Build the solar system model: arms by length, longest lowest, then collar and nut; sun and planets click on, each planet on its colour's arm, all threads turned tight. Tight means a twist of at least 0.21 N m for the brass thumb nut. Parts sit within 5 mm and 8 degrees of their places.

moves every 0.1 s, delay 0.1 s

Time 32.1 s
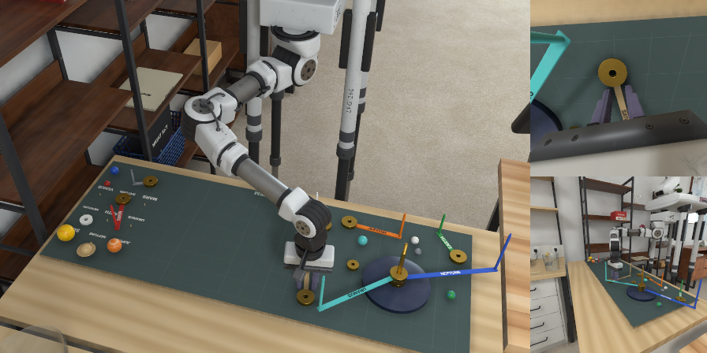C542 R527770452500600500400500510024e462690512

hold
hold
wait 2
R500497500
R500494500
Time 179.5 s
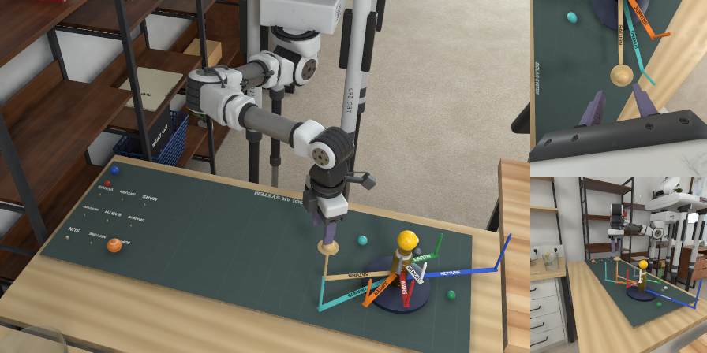C542 R531720450500600500532500405049e467670512

R440506514501512500500
R438511515501513500500
R437513515500513500500
R437515515500513500500e470511537
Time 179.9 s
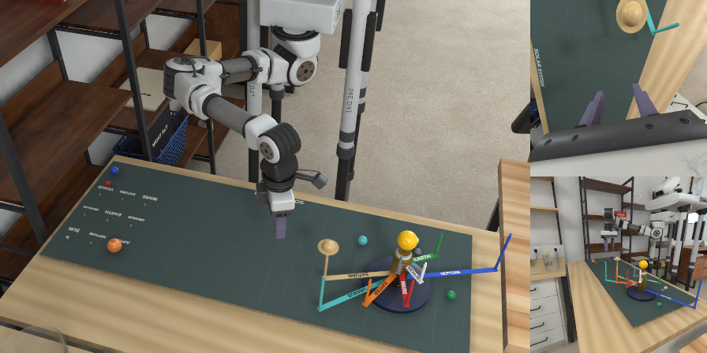C542 R502723456500600500512500401049e449672530

R437516515501513501500e474512536
R438517515501513501500
R439518515500513500500
R439518516500513500500
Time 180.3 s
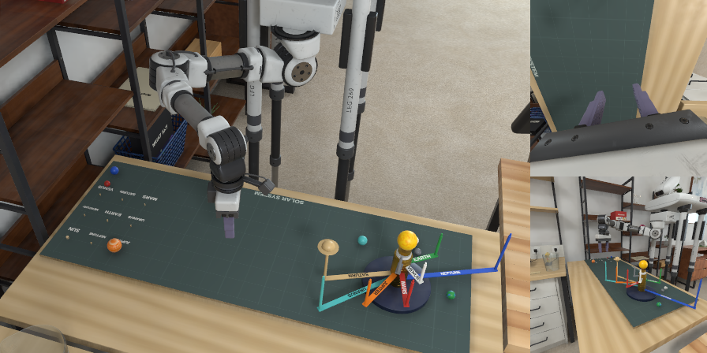C542 R476730462500600500493500400049e439677545

R438519515500513500500
R439520514500512500500
R439521515500512501500
R439522515500513501500
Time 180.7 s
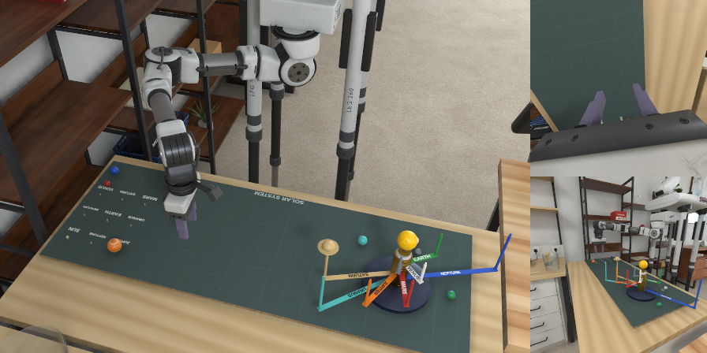C542 R451739468500600500475500403049e433681557

R440522515500513500500
R440523514500512500500
R440524515500512501500
R444524513500512501500
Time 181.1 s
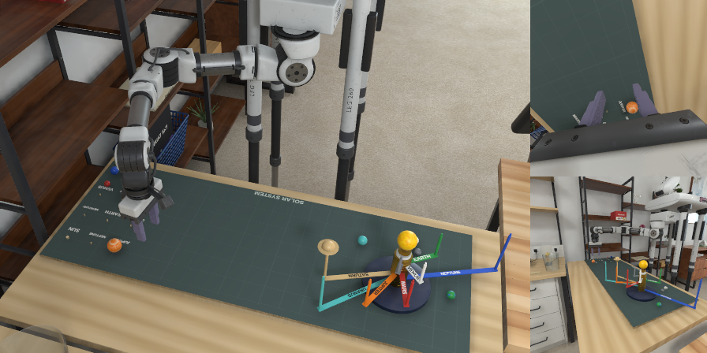C542 R425748474500600501458501409049e431686564

R451522512500511500500
R462519509500508500500
R472516507500505501500
R483512504500503501500
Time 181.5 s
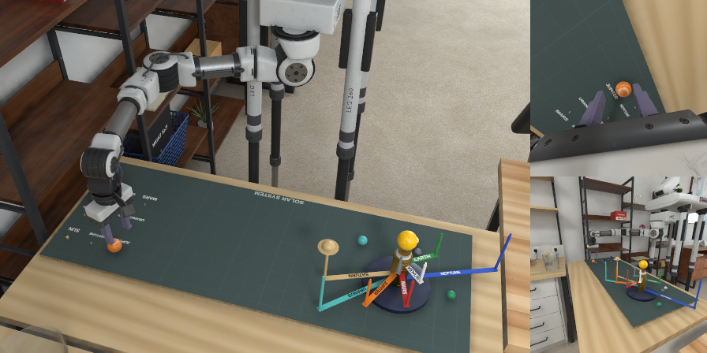C542 R408757478500600501447501415049e431691565

R491508502
R497504500500501500500
hold
hold
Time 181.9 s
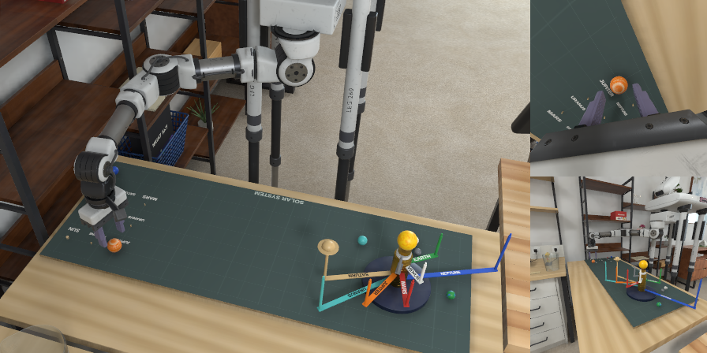C542 R406759478500600501446501416049e431692565

R500500500
hold
R500503500
R500507500500500501500
R499512500
R499515500
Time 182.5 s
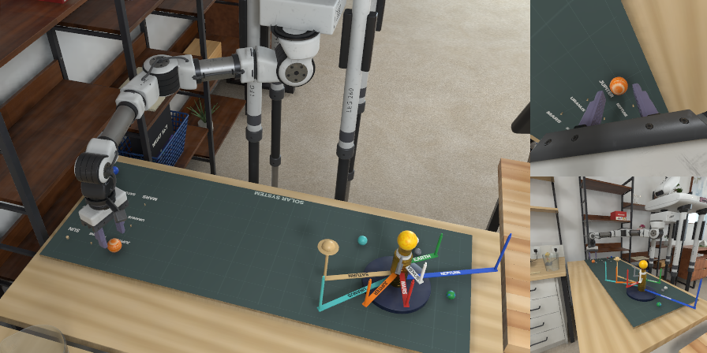C542 R406760478500600501446500416049e431692565

R500516500
R500514500
R500511500
R500507500
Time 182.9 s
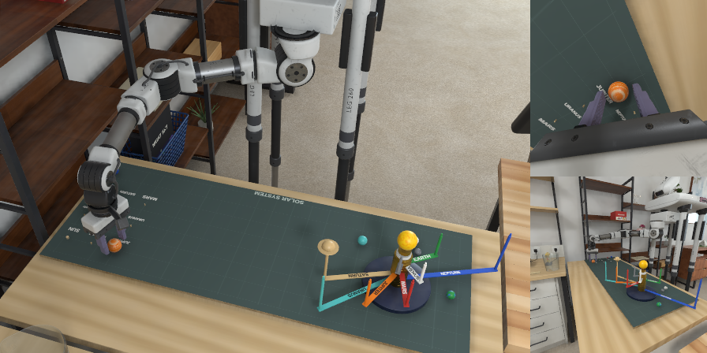C542 R406766478499600501446500416049e431695565

R500504500
hold
hold
R500500500500500500460
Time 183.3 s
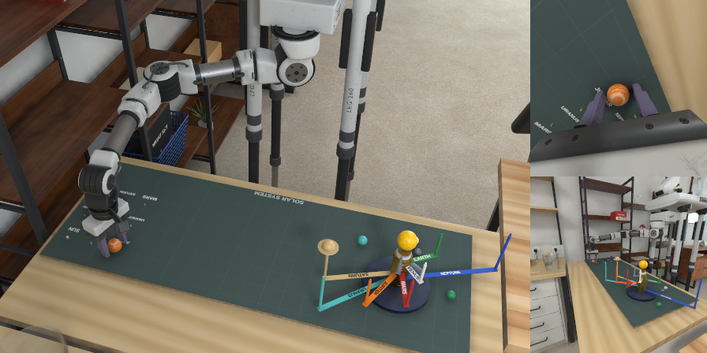C542 R406769478499600501446500416049e431696564

R500500500500500500460
R500500500500500500460
hold
R500500500500500500460
R500500500500500500490
R500500500500500500490
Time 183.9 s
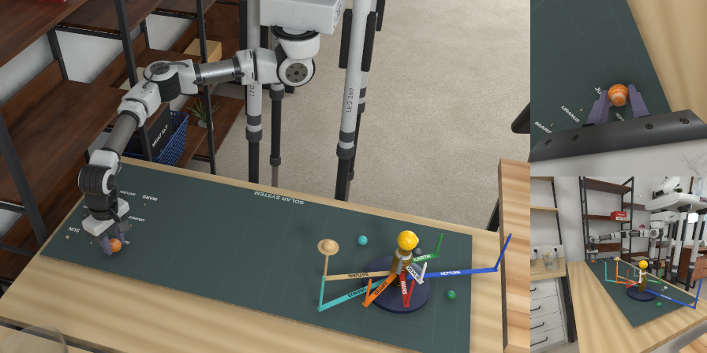C542 R406768478499600501446500416033e431696564

R500500500500500500490
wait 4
R500497500
R501493500
R503486499
R507481498500498500500
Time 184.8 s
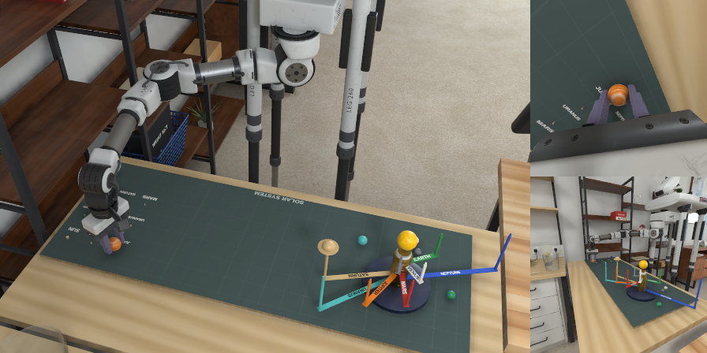C542 R406766478499600501446500416033e431695565

R519475493500496500500
R533472489500493500500
R546471484500490500500
R554472481500488500490e503488490
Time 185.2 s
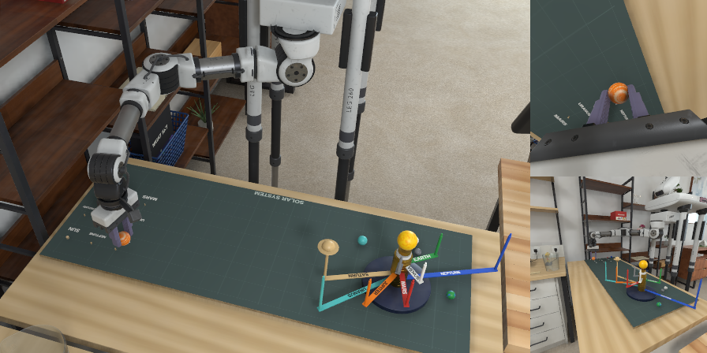C542 R416756475499600501452500412031e431690565

R559474480500488500490e504489484
R560477480500487499490e505490481
R560477479500487499500e507487476
R560480479500487499500e509490473
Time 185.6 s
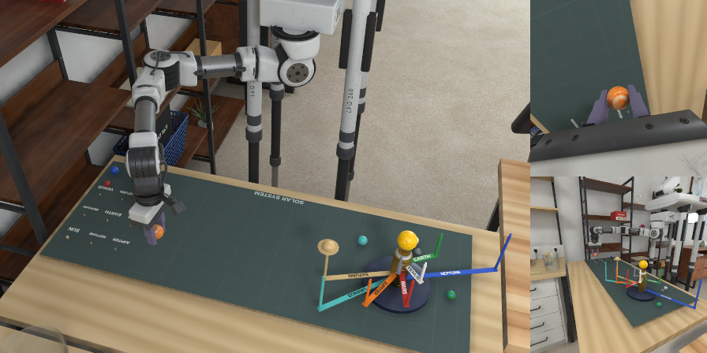C542 R440745467499600500469500405032e433685559

R560480479500487500500e511491470
R561482480500487500500
R562482479500487500500
R561483479500487500500
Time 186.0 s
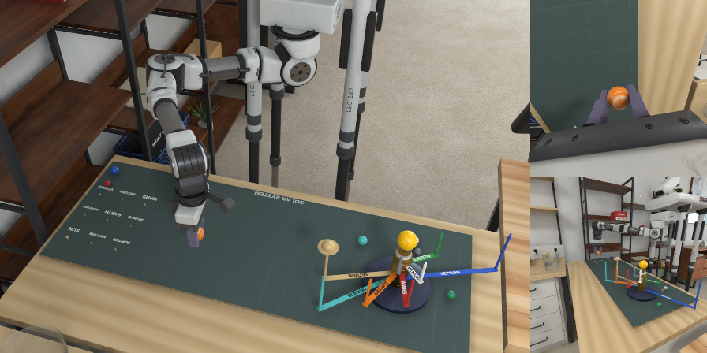C542 R469736458499600500489500401032e439680543

R561484479500487500500
R561485479500487499500
R562485478500487499500
R562486478500487500500
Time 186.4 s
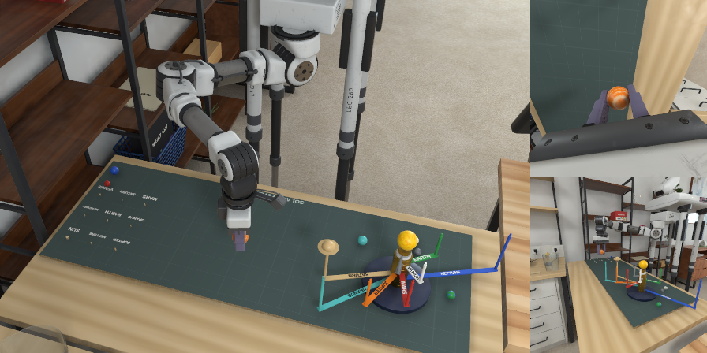C542 R491730450499600500506500400032e446677532

R562487479500487500500
R562488479500487500500
R562489479500487500500
R562491478499487500500
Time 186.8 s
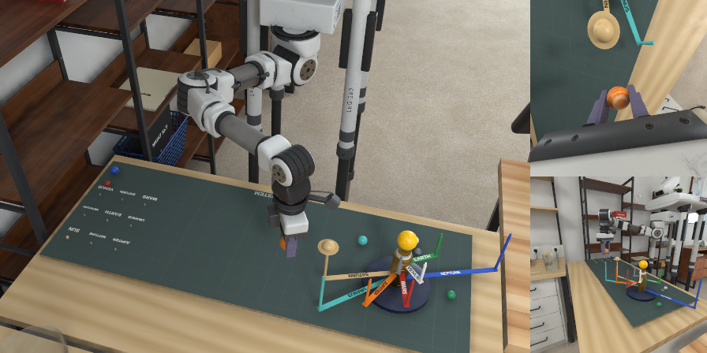C542 R518725441499600501525501403032e461674515

R563493478499487500500
R562495479500487500500
R556498481500488500500
R548502483499489499500
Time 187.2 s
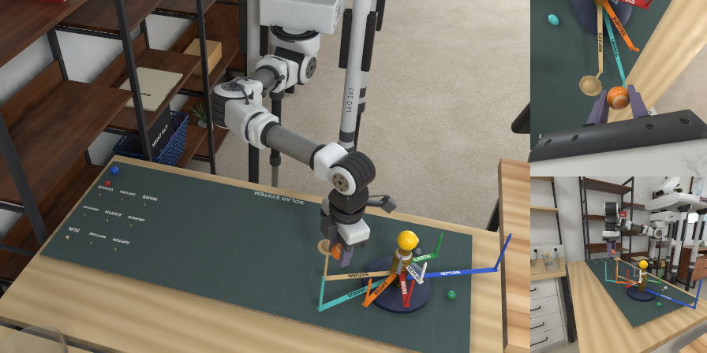C542 R544722433498600501543501410032e482673502

R535507488499492499500
R524510492499495500500
R512509495500497500500
R505507498
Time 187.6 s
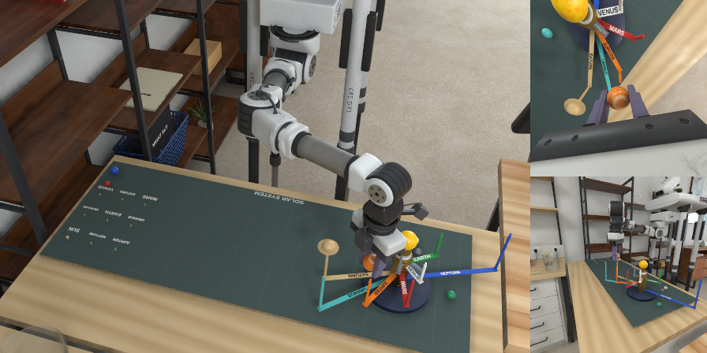C542 R557725428498600500552501415032e497675496

R501504500
hold
hold
R500501499496500498500
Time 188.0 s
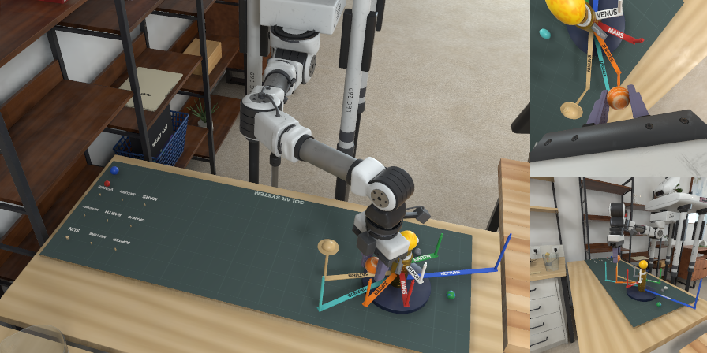C542 R558727428499600500553501415032e498676496

R500503499492500496500
R500505498489500493500
R501506498487500491500
R501505498487500492500
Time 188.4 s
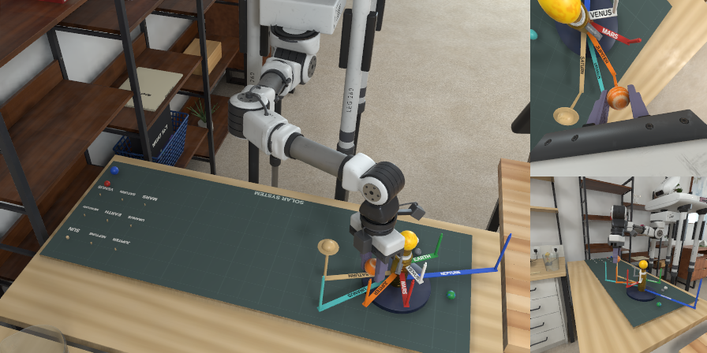C542 R558729428508599485552484416032e488678499

R501503499490500493500
R501501499494500496500
hold
hold
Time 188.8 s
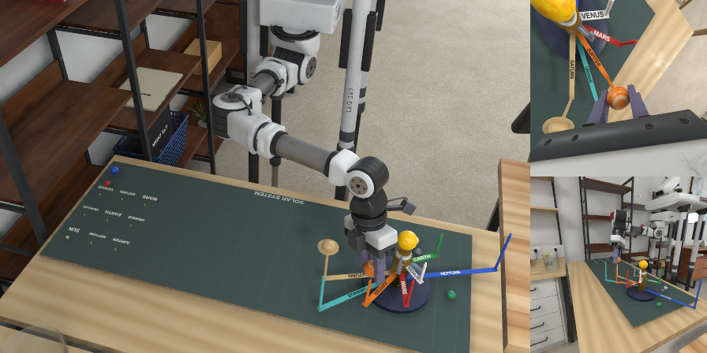C542 R559729427514596476551472418032e482679501

R500501500
hold
hold
R500503500
R500506500
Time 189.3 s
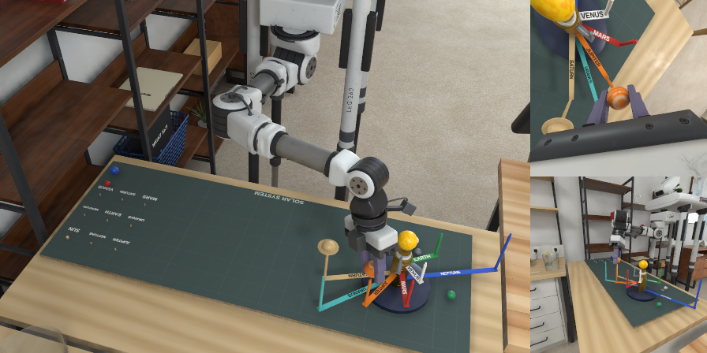C542 R559730427514596476551472418032e482679501

R500508500
R500507500
R500506500
R500506500
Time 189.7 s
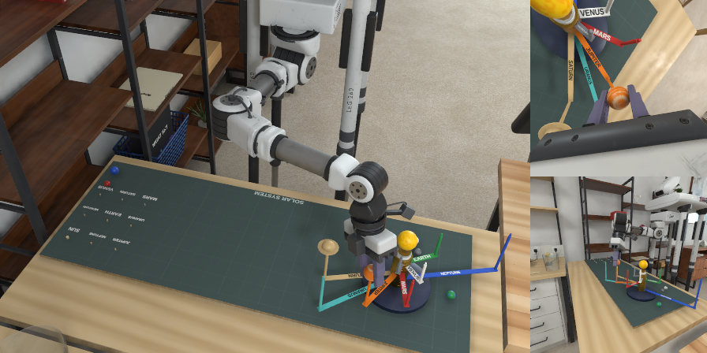C542 R559733427514596476551472418032e482680501

R500506500
R500505500
R500505500
R500506500
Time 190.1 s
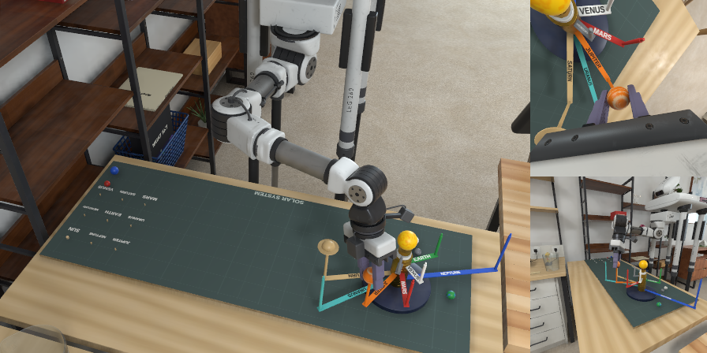C542 R559735427514596476551472418032e481682501

R500508499
R500510499
R501512499
R501513498
R501514498
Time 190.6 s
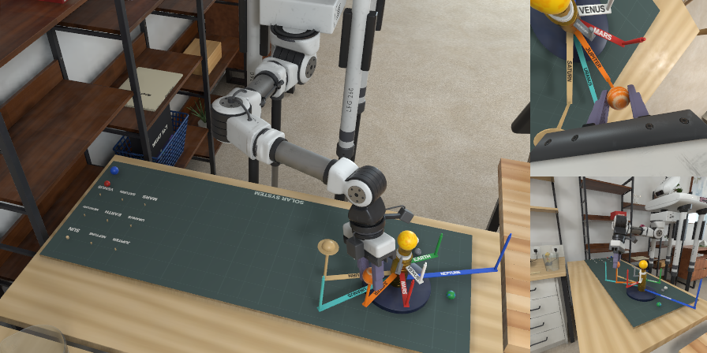C542 R559735427514596476550472418032e481682501

R501515498
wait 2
R501511499
R500508500
R500505500
R500502500
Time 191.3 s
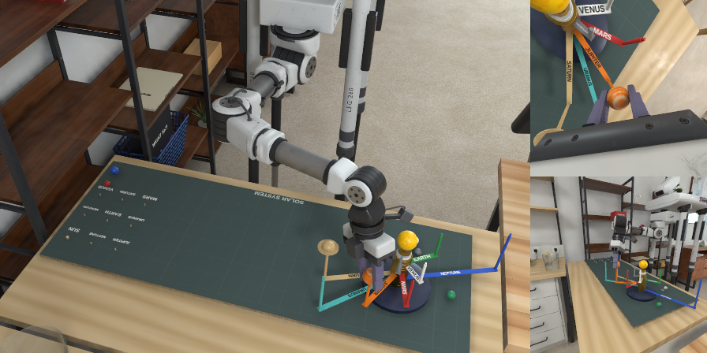C542 R559735427514596476550472418032e481682501

R500500500
R500499500
hold
hold
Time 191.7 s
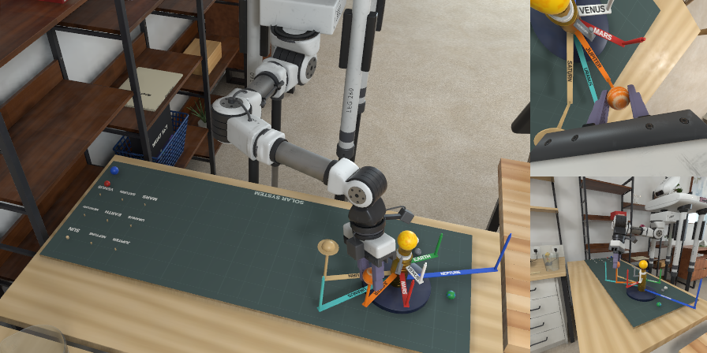C542 R559735427514596476551473418032e481682501

hold
R500499500500500500515
hold
hold
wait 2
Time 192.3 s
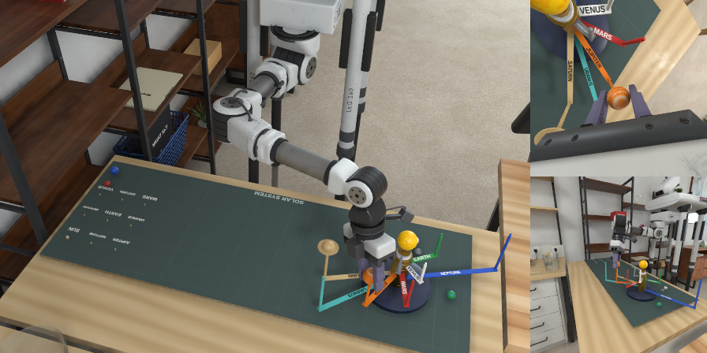C542 R559735427514596477551473418044e482682501

hold
R500500500
R499497501
R499493502
R498486504
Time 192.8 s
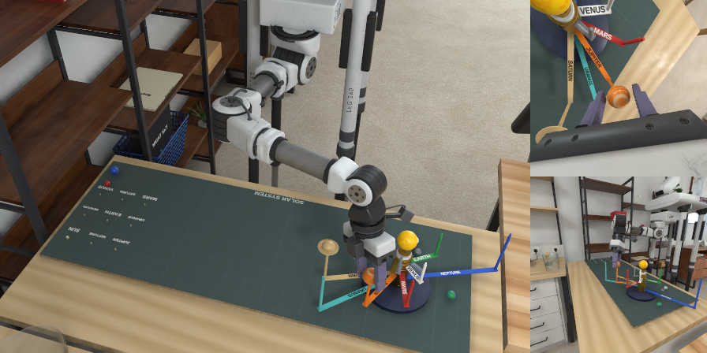C542 R558734427514596476550473418047e481681501

R497478506
R495471506
R490470507500501500484
R478478514501503500500e481492512
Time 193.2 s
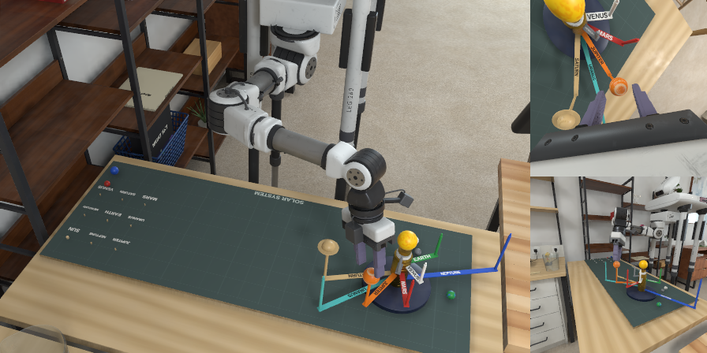C542 R557724430514596476550472418047e480677502

R464490524503505500500
R451499532503507499500
R444505537504508499500
R441509538504509500500
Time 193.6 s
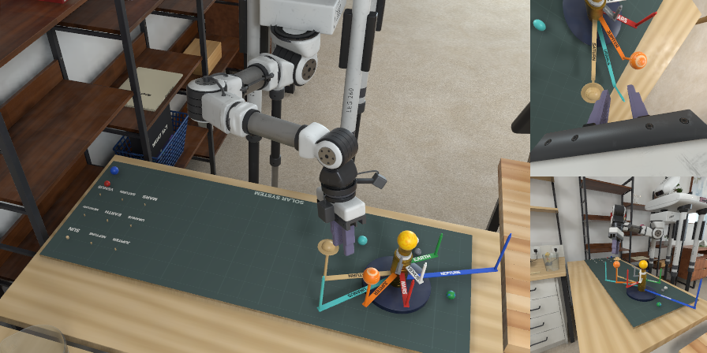C542 R540720440513597478543474414031e467675510

R441511539504509500500
R442512539504508500500
R442513539504508500500
R442515539504508500500
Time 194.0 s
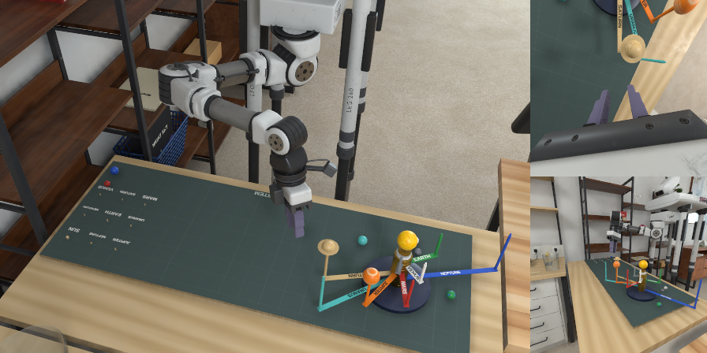C542 R516725456511598481532479408031e448677529

R441515539504509500500
R442515538504509500500
R442515538504508500500
R442516538504508500500
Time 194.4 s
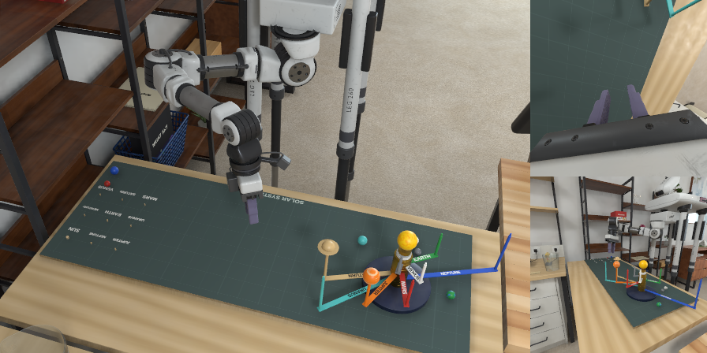C542 R492731471509598485521483404031e435680552

R443516538504508500500e488512556
R443516538504508501500e492513554
R443516538504508501500e496510552
R443517538503509501500
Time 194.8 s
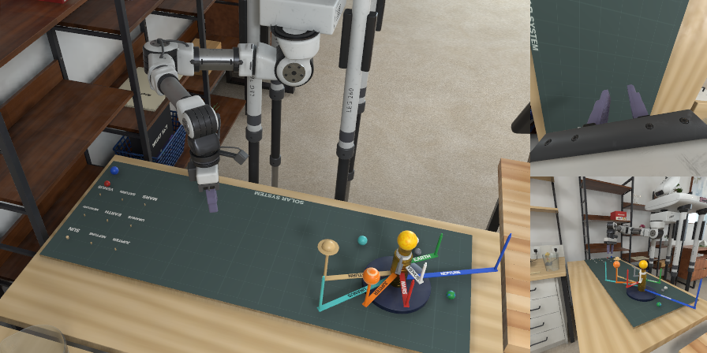C542 R467737487507599489509488401031e430686576

R443517538503509501500
R443517538503508501500
R443517537503508501500
R442517537503508501500
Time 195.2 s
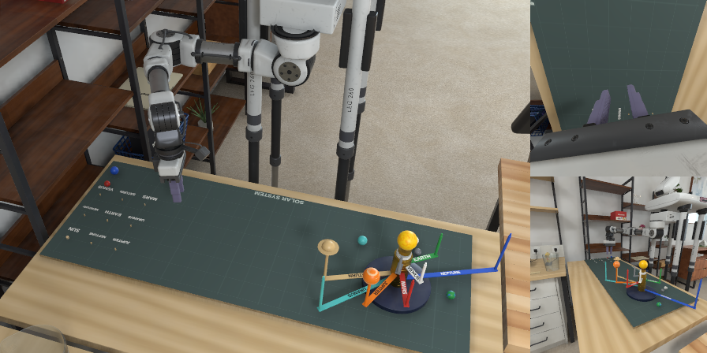C542 R443744503505600492497492400031e431689596

R443517538503509501500
R443517538503509502500
R443518538503508502500
R443518537503508501500
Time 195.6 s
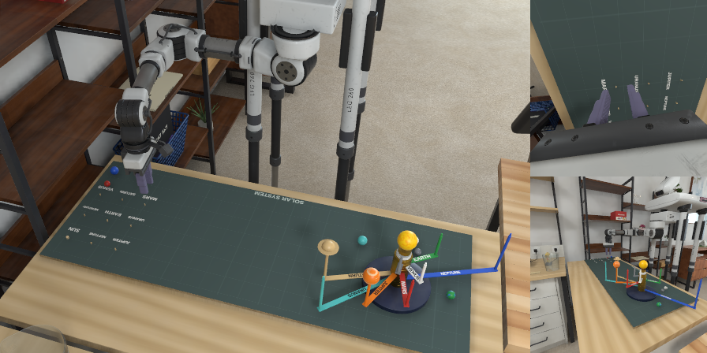C542 R419752518503600495485496401031e434691609

R444518537503508501500
R449516534503508502500
R455514530502507502500e502508505
R466511523502505501500
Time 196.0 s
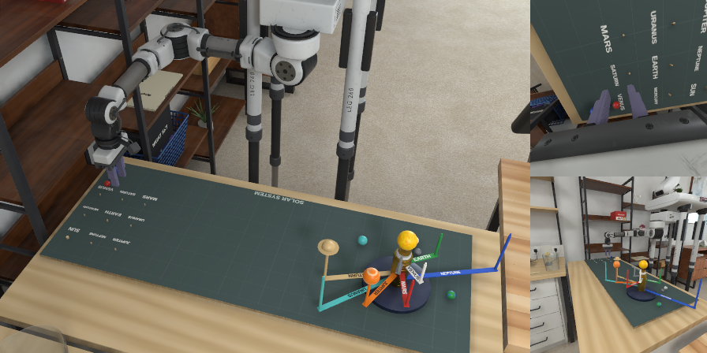C542 R397759533501600499474500403031e436693615

R476508516501503501500
R485504509501502501500
R491503505
hold
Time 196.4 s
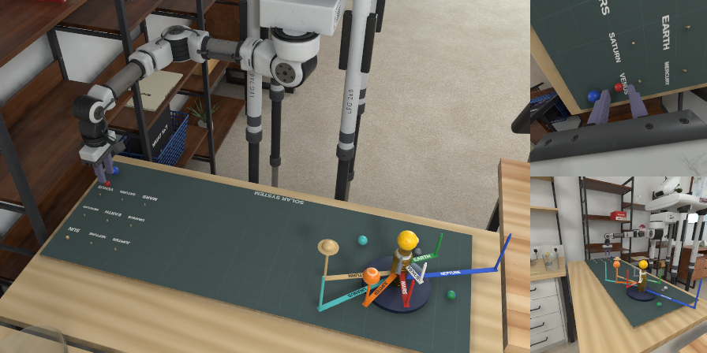C542 R387762539500600501470501405031e436695615

R499500500
hold
hold
R500504500
R500508500500501501500
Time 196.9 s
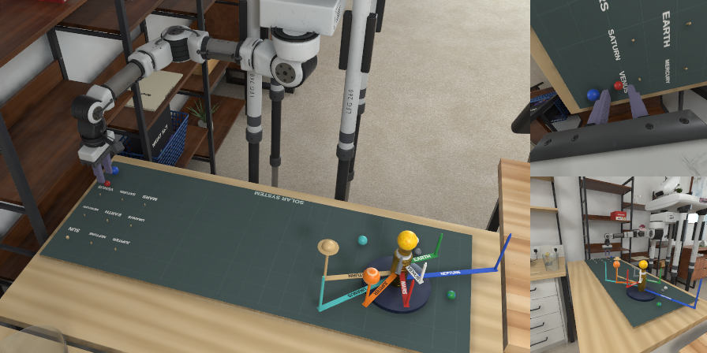C542 R386763539500600501470501405031e436695615

R501512500
R501513500
R500513500
R500511500
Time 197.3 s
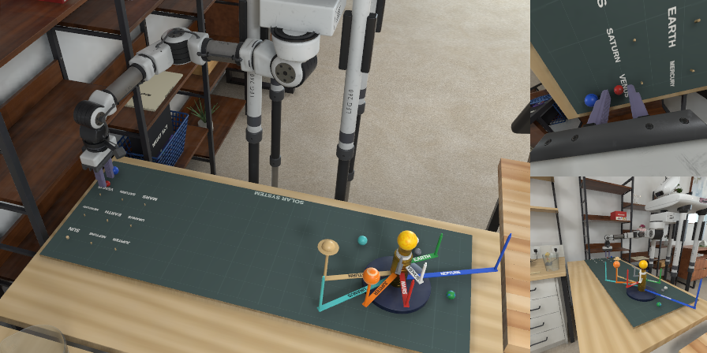C542 R387767539499600501469501405031e436697615

R500508500
R500505500
hold
hold
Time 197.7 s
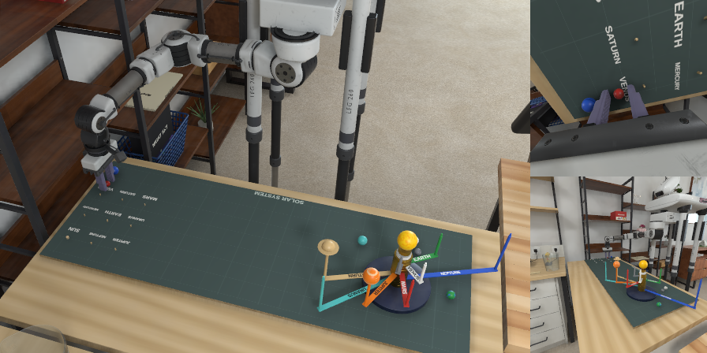C542 R387770539499600501469501405031e436699615

R500500500500500500469
hold
hold
hold
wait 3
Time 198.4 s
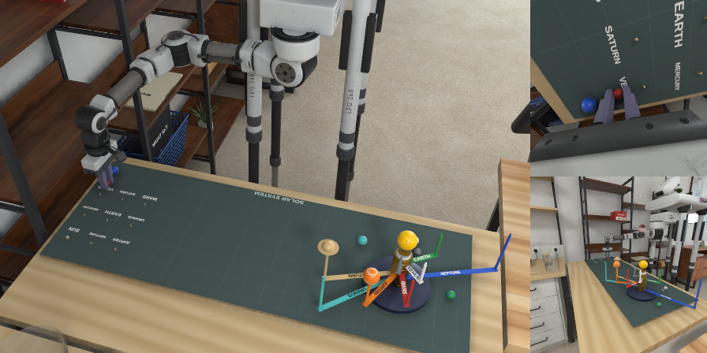C542 R387770539499600501469501405017e436699615

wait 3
R500497500
R500493500
R502485499
R506478497500499500500
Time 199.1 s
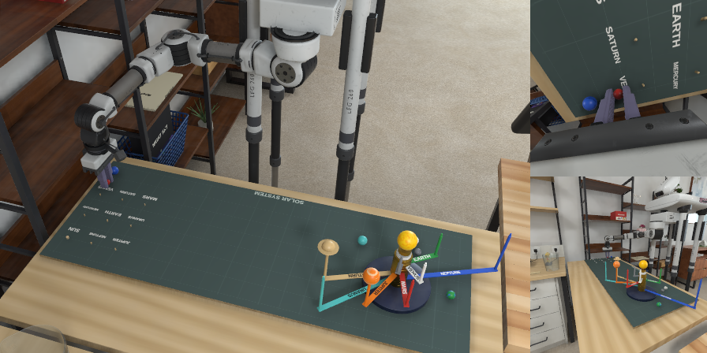C542 R387767539499600501469501405017e436697615

R516471490500497500500
R529468482500494500500
R541467474500492500500
R550470470500490499500
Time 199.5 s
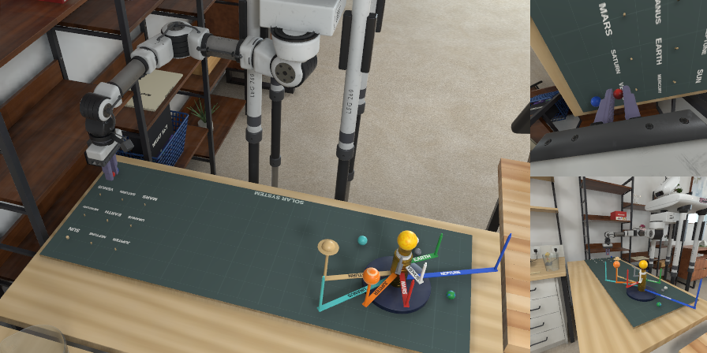C542 R395756534499600501474500403017e436692616

R555473467500489499500
R556477467500489499500e495492485
R557479466500489499500
R557481465500489499500
